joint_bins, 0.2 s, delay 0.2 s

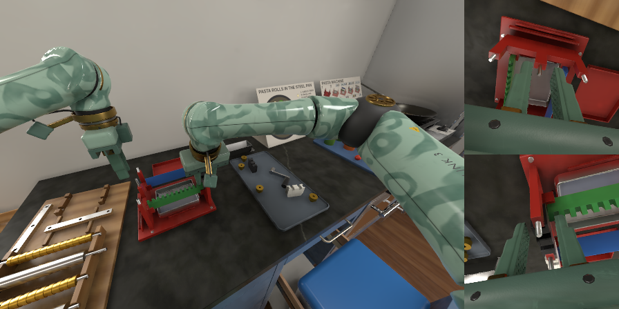R joints 112 18 -94 99 114 -96 97, 516 -13 1034, 31 8 -95, -25 97 0, 30. L joints 109 35 -81 88 150 -134 31, 518 183 1097, -4 0 -100, 97 26 -4, 22. Torso joints 294. Base. Head -12 34. Camera 170 -19 1348, 81 -18 -57, -21 -98 0

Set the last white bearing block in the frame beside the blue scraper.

135 129 131 127 137 124 126 65 128 128 128 128 128 128 128 51 128 128 128 128 128 128
